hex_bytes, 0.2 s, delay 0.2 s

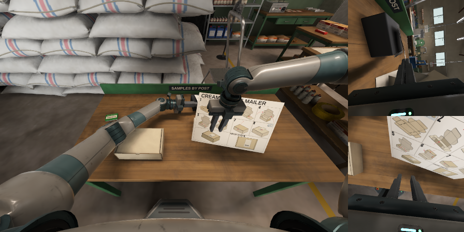R 199 473 331, 0 100 0, 100 0 0, 30. L 167 573 604, 97 17 19, 17 -99 3, 0. Base. Head 0 49. Camera 675, 0 76 66, 100 0 0

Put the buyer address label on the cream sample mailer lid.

800800800800800800C4D7598A168B7C97D5833FF5800800800800800
